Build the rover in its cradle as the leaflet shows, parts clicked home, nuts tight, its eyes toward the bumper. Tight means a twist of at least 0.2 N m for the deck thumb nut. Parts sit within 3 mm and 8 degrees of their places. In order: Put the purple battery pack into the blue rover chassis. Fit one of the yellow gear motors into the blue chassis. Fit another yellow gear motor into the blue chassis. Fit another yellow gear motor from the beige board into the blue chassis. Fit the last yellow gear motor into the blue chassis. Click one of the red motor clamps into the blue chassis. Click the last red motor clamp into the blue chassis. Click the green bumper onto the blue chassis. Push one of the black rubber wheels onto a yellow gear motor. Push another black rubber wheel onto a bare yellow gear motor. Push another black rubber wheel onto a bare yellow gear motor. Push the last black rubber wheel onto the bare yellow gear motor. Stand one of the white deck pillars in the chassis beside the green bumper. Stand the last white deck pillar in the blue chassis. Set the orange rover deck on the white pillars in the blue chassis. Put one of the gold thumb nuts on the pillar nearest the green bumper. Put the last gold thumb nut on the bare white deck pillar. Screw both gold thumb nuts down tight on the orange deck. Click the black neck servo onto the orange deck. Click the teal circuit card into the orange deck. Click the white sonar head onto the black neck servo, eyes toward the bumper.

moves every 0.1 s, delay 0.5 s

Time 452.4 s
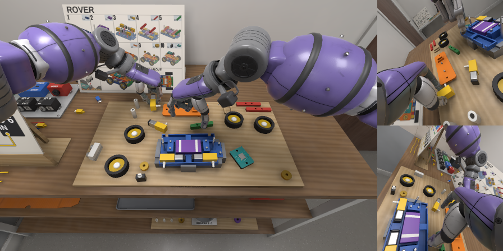C551 R503587326500600500410500544052t515501624i515592625m507544575r490541566e592549287 L473602363501600502401502486005t516468624i516440625m507455562r490457556e425536295 E500550

L489493486500480499500
L484495485500480500500e483475484
L482497485499480500500e483481483
L480498485499480500500e484483483
L480499485499480500500e485485483
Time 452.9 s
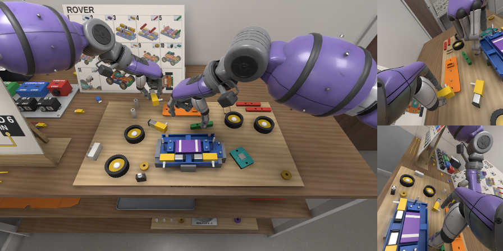C550 R503587326500600500410500544052t515501624i515592625m507544575r490541566e592549288 L474593357501600503411502454005t514468624i516441625m507455562r490457556e413522288 E500550

L481499486500480500500e484495484
L481502487500479500500t504473490e480507483
L481505490500479500500e480515484
L480507492500479500500e481520485
L480510494500480500500e485519488
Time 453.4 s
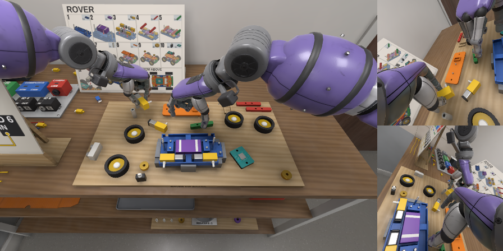C551 R503587326500600500410500544052t515501624i515592625m507544575r490541566e592549288 L465592349500600502433502426005t514468624i516441625m507455562r490457556e405512280 E500550

L479511494500480500500e490513491
L479513494500480500500
L480513494500480500500
L480513495500479500500
L480514495500481500500
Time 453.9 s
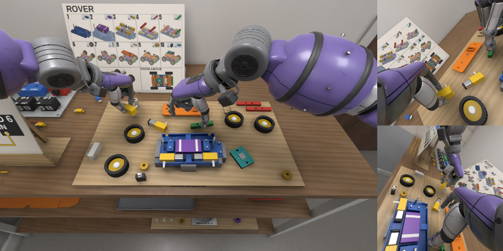C551 R503587326500600500410500544052t515501624i515592625m507544575r490541566e592549288 L456594344500600502461502408005t514468624i516441625m507455562r490457556e397517273 E500550

L485515496500485501500
L490516497500490501500
L495511498
L498505499500498500500
L500500500
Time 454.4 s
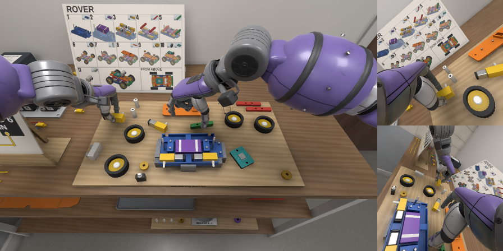C551 R503587326500600500410500544052t515501624i515592625m507544575r490541566e592549288 L444601340499600502500502400005t514468624i516441625m507455562r490457556e392524268 E500550

Lt505473489
hold
L500502500500498500500
L501503500499496499500
L501504500499495499500
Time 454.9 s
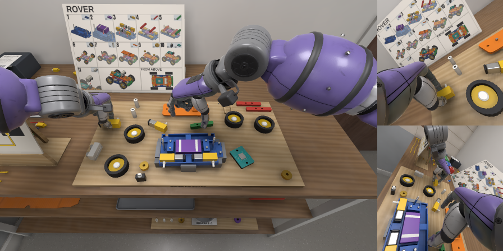C551 R503587326500600500410500544052t515501624i515592625m507544575r490541566e592549288 L441606339498600502510502400005t514468624i516441625m507455562r490457556e392527269 E500550

L501503500499496499500
hold
L500501500
hold
hold
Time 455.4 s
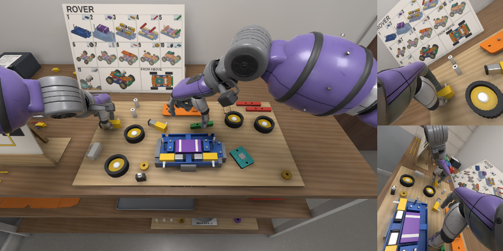C551 R503587326500600500410500544052t515501624i515592625m507544575r490541566e592549288 L442607340499600501514501401005t515468624i516441625m507455562r490457556e393527270 E500550

R500494503495502502500 L500500500t503479493i504521492
R500488505489503505500 Lt501493498i501507498
R500484507485504506500 Lt500501500i500499500
R500483508484505507500 L500500500i499499500
R500482508484505508500 Lt500502500i499499500
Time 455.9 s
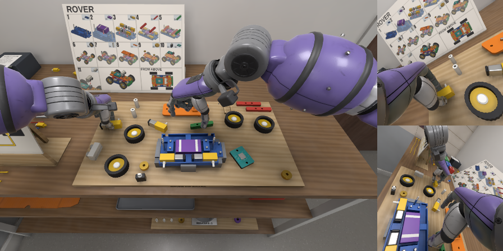C550 R503587326500600500410500544052t515501624i515592625m507544575r490541566e592549288 L442607340500600500516500401005t515468624i516441625m507455562r490457556e393528270 E500550

R500481507483505508500 L500499500t500502500i499498500
R500481506483505508500 L500498500t500505500i499494499m500500502r500501501
R500482506483505507500e494495504 L500496500t500505500i499493499m500503504r500502505
R501483506483505507500 L500494500500501500500t500503500i500495500m499500505r500503507
R501482507483505508500 L500491500500502500500m500502506r500502507
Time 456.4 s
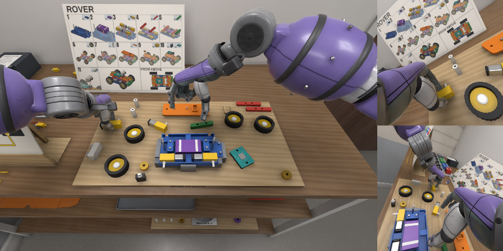C551 R502579329488596476414502550052t515501624i515592625m507544575r490541566e590548289 L442607339500600500516500401009t515471624i516438626m507455562r490457556e393528270 E500550

R500483506483505508500 L500490500500503500500m500500503r500501505
R500483505483505507500 L500488500500503500500i500499500m500500506r500500503e498491497
R500483505483505507500 L500490499
R501484505483505508500 L500492499499502500500r500500501
R501483505484505508500 L500495500m500500502
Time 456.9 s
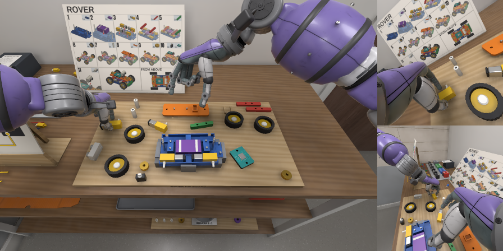C550 R502569331472582450418507556052t515501624i515592625m507544575r490541566e586546292 L442605339500600500515500401017t515475624i515431626m506457567r490460563e392527269 E500550

R500484505484504507500 Li500501500m500500501
R500483505483504507500
R500484504483505508500e496500501
R500484504483505508500
R501484504483505508500
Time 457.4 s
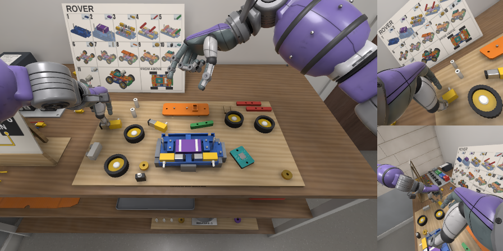C550 R502559333457559431422514561052t515501624i515592625m507544575r490541566e583547293 L442600339500600500511500401017t515475624i515430626m506457573r490460566e392523268 E500550

R500485504483505507500
R500484504483505507500
R500483504483505508500
R500485504483505508500
R499488504483505508500
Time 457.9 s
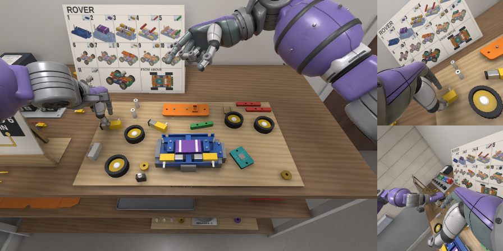C550 R501550335446532422424521561052t515501624i515592625m507544575r490541566e580548294 L442600339500600500511500401017t515475624i515431626m507457574r490460566e392523268 E500550

R499492505483505507500
R499499507486504506500
R499504508489503505500
R498504505494502503500
R499502502498501501500
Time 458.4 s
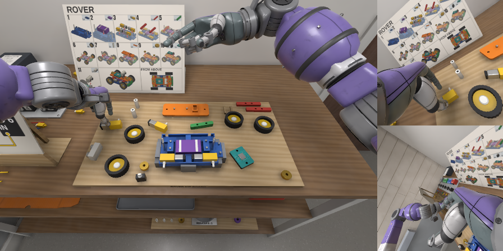C551 R501540337436497423426531560052t515501624i515592625m507544575r490541566e580552293 L442600339500600500511500401017t515475624i515431626m507457574r490460566e392523268 E500550

R500500500
hold
L500501500
L500507500500498500500
L500514500500496500500t500498500i500504500
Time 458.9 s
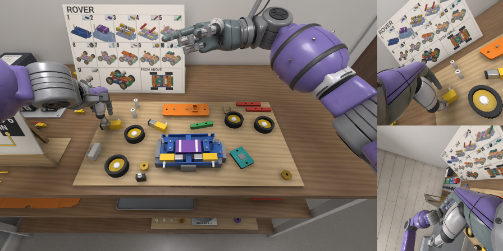C551 R500540340433480428427535558052t515501624i515592625m507544575r490541566e579555292 L442600339500600500511500401017t515475624i515431626m507457574r490460566e392523268 E500550

L500517500500496500500t500495500i500506500
L500515500i500506500
L500509500t500496500i500506500
Lt500496500i501506500
Lt500496500i501506500
L500500500t500499500i500503499
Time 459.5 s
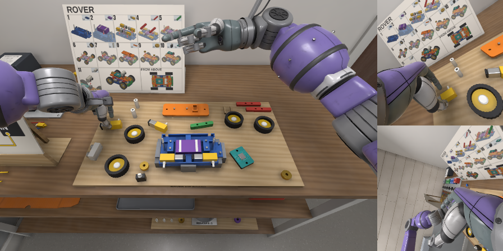C551 R500540340433480428427535558052t515501624i515592625m507544575r490541566e579556292 L442605339500600499515500401013t515474624i515434626m507457574r490460566e393526270 E500550

Lt501490497i502512496m500500499r500500499
Lt502479492i504522490m500500497r500500497
R497500500 L500499500t503472488i505527487
R485501502 L501490500500503501500t503473489m500500497r500500497
R473503504 L503481499500507503500t503473489i503527487m500500497r500500497
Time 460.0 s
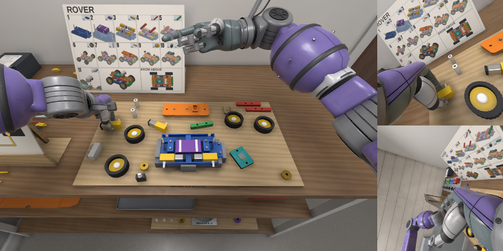C550 R500540340433480428427535558052t515501624i515592625m507544575r490541566e579556292 L442607339500600500515500401007t515470625i516439626m507457574r490460566e393527270 E500550

R470506501 L505480498499511505500t504473489m500500497
R475507497 L507484498498515507500i504527488m500500497r500500497
R485505496 L509485498498518508500
L509486498498518508500m500500497r500499497
L508486497498518508500e501494500
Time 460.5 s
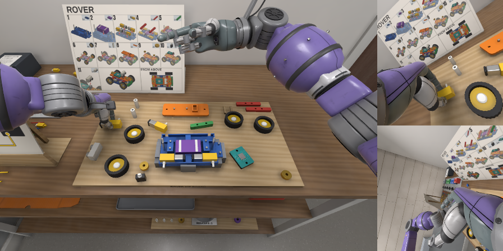C551 R494541341434480428427535558052t515501624i515592625m507544575r490541566e575556294 L442603339498600500510500401005t515468624i517441625m507457570r490460562e392525269 E500550

L508486497498518508500e501495500
L508486497499517508500t505473490i504528487m500499498r500499498
L509486497499517508500
L508486497500518508500
L507486497501518508500t505473489m500499498r500499499
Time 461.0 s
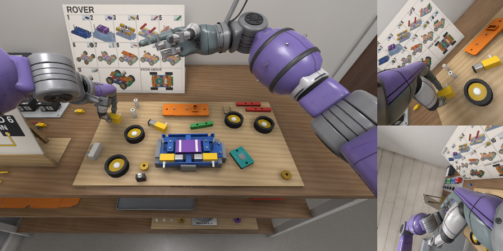C550 R487542340434480428427535558052t515501624i515592625m507544575r490541566e571557294 L446595338484599499481496402005t515468624i517440626m507457566r490459558e393520269 E500550

L506486497503517508500
L507486496504517508500
L506486496505517508500
L506486496506517508500
L505486497506516508500e495500494
